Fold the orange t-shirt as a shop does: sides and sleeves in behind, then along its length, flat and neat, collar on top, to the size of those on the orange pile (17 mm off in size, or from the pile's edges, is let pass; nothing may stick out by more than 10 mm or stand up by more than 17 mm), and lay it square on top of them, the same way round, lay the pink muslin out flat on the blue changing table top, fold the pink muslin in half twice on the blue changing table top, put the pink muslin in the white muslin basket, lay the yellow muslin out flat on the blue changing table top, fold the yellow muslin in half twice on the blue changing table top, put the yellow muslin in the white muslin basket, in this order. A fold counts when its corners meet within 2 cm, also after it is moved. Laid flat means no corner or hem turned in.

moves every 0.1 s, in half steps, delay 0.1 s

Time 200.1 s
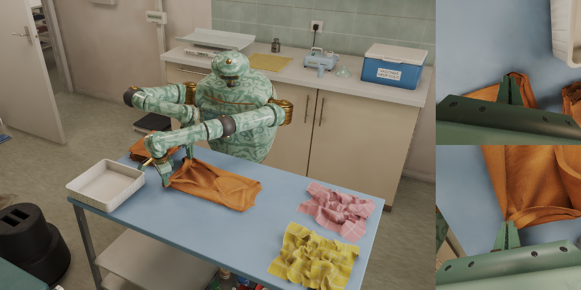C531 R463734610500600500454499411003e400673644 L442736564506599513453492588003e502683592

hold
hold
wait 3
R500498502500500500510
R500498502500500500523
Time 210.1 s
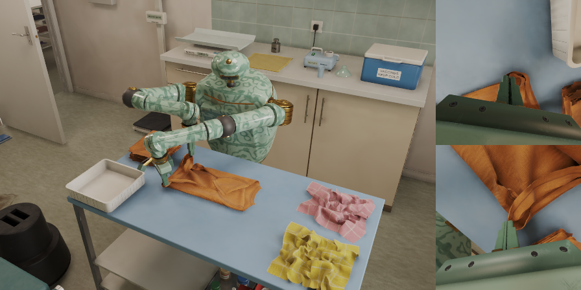C531 R465733616500600500421500438000e398675645 L442736564506599513453492588003e502683592

R504482520500480500500
R504480524500476500500
R504480524500476500500
R504480524500478500500
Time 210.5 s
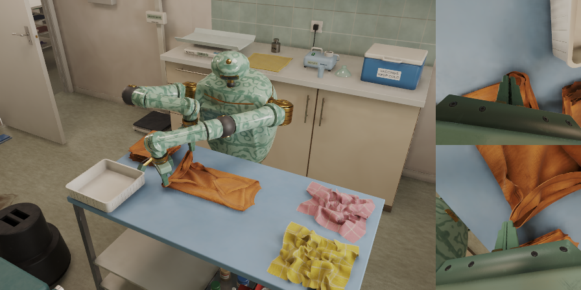C531 R465729620500600500432500427000e398672647 L442736564506599513453492588003e502683592

R506482520500480500500
R504486516500484500500
R502492510500490500500
hold
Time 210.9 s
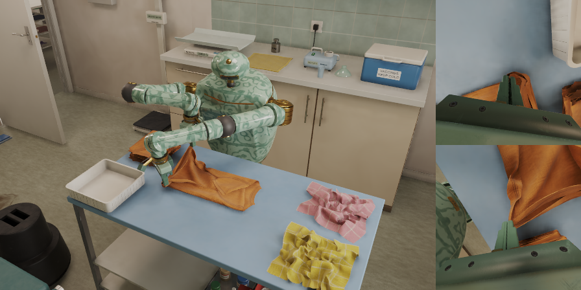C531 R466726624500600500442500419000e398670648 L442736564506599513453492588003e502683592

hold
hold
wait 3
R502498502 L500498500
R508494500500498500500 L502492494494502504500
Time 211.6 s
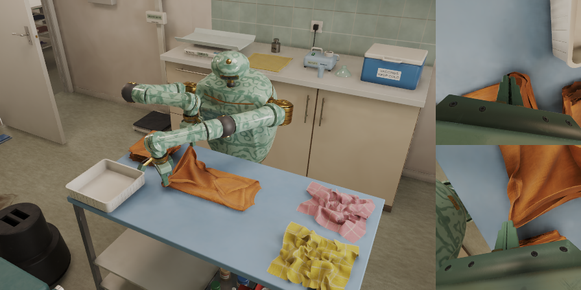C531 R466726624500600500442500418000e398670649 L442736564506599513453492588003e502684592

R514490498500496500500 L506482492488506510500
R520486494500496502500 L510472488484508514500
R522482494500496502500 L510468486482508516500
R524480496500494500500 L510466484480510518500
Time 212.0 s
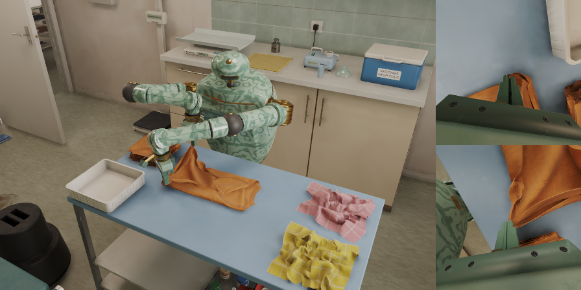C531 R468725623500600500444500417000e400668647 L443733562501600505457496590003e511676583

R526480494500494500500 L512462482478512520500
R530480492500494500500 L512462482476512520500
R530478492500492500500 L512460480476510520500
R528478492500492500500 L512462480476510520500
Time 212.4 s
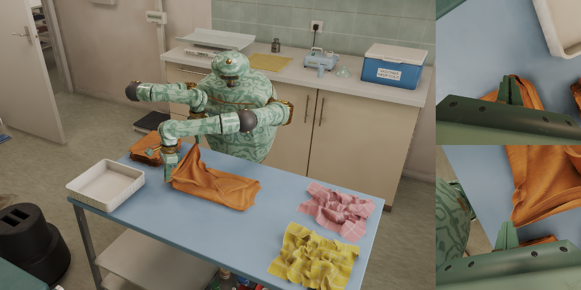C531 R474720621499600500448500415000e404665642 L445726559487598489464506593003e524668575

R526480492500494500500 L510462482476512518500
R524482494500494500500 L510466484478512516500
R522482496 L510468484480510516500
R520484496500496500500 L508474486484508514500
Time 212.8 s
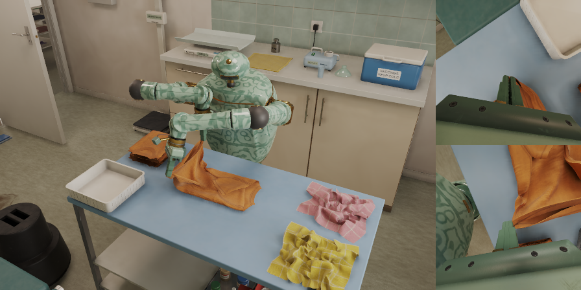C531 R479716620499600500452500412000e410662639 L447718554472592474471517594003e534662571

R516488496500496498500 L506478488486506512500e528486494
R510494498 L504488494e516486502
L502494500e504492502
hold
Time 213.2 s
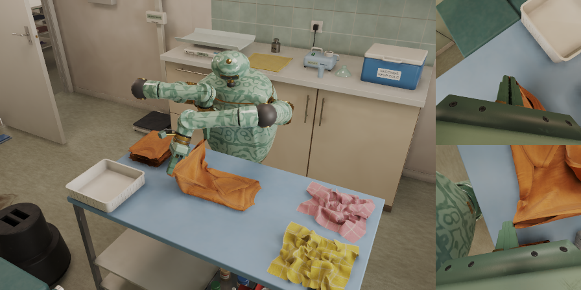C531 R483714619500600500454500411000e412661637 L448714552463587467473524593003e540659569

L500498500498500500500
hold
hold
L500500502
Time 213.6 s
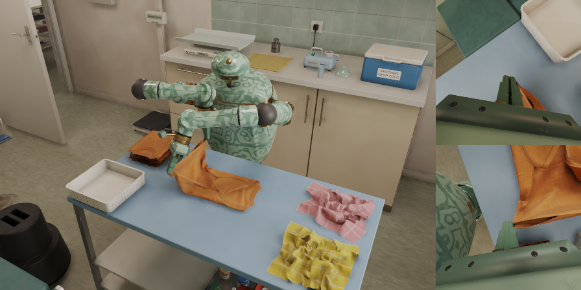C531 R483714619500600500454500411000e412661637 L448714552463587466473525593003e540659570

hold
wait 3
R500494502500500502500 L500494502
R500484502e504478508 L502482502e502492502
R502468504e506462516 L502464504e504480508
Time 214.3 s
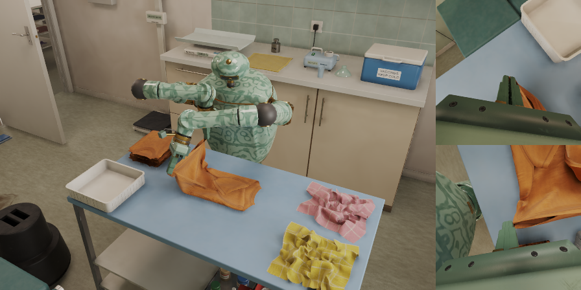C531 R483714619500600500454500411000e412661637 L448714552463587466473525593003e540659570

R504456506e506452520 L502450504e504468512
R502448504498500500500e508446524 L502446504498500500500e502462516
R500454500e506452522 L500452500e502462516
R500466502e504464514 L500468502e502472512
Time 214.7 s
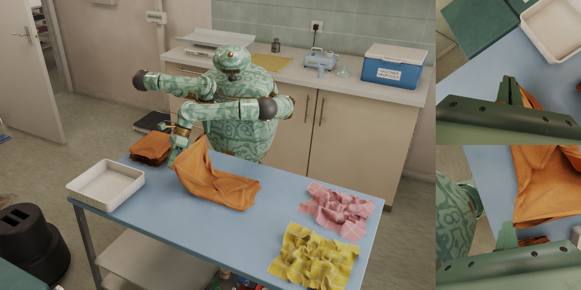C531 R483703619499600499454499411000e414648642 L448702553463586465473526593003e541651573

R500464500e506460514 L500464500e502470512
R500454500e508450518 L502454500e502462516
R502452502e508448520 L502450502e500460516
R502456502e508452518 L500456502e500462516
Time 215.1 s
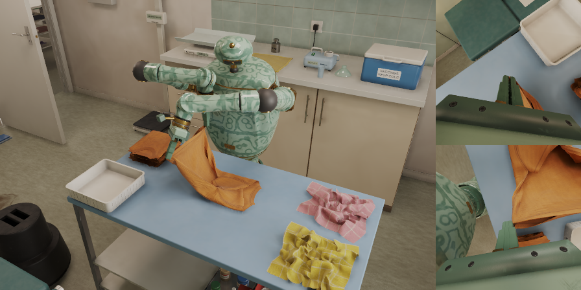C531 R483696619499600499454499411000e415642645 L448696552463586466473525593003e541645575

R500464500e506460514 L498464500e500468514
R498462500e506460514 L500464500e500468512
R500456500e506454514 L500458500e500464514
R500460502e508456514 L500462502e498464514
